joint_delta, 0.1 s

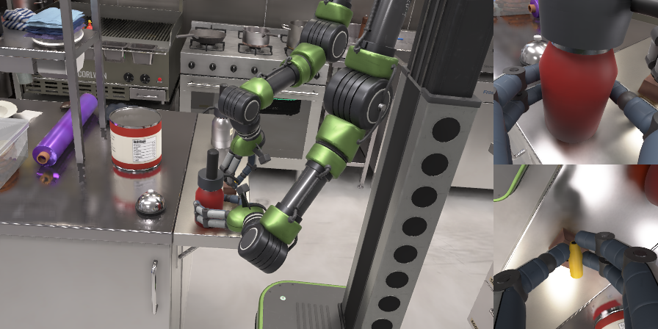R joints -52 15 63 -3 -111 10, 360 96 51, 21 0 -98, 69 71 15, 6, tips 0 -13 144, 12 8 146, -12 11 146. L joints 43 5 39 59 -107 -47, 407 219 56, 75 -64 -17, -65 -76 0, 57, tips 0 38 145, 12 -36 146, -12 -37 146. Torso joints 818. Base. Camera 330 1110 652, 0 -88 -48, -99 -5 9

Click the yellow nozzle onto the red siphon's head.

R549478564582509469494t500520490i500486493m500482492 L499500497501505500485t500474493i500522495m500522495 B500500500
